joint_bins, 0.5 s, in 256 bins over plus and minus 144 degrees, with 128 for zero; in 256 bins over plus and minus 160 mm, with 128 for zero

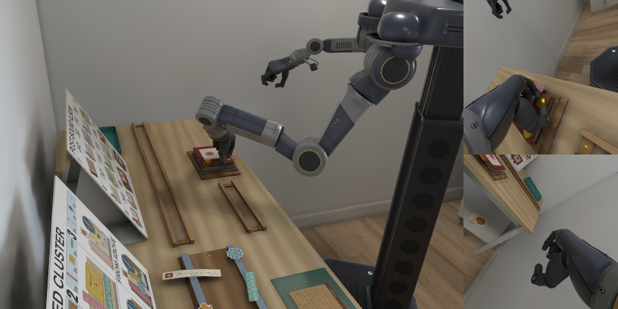R joints 105 75 -101 110 82 -33 -36, 436 -396 141, 33 -17 -93, 83 53 20, 20, tips 16 23 106, 17 72 107, 6 44 74, -10 40 66, -21 39 59. L joints 9 35 -13 69 45 -101 -84, 497 108 31, 0 0 -100, 9 100 0, 10, tips 20 -29 107, 18 -62 109, 7 -45 63, -10 -42 56, -22 -41 51. Torso joints 590. Base. Camera 235 1258 639, 19 -88 -44, -97 -23 4

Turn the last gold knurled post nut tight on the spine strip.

128 128 128 128 128 128 128 51 128 128 128 128 128 128 128 128 128 128 128 128 128 128 128 127 117 132 144 118 141 154 17 126 123 127 129 130 127 128 129 137 128 129 135 128 129 134 128 128 128 128
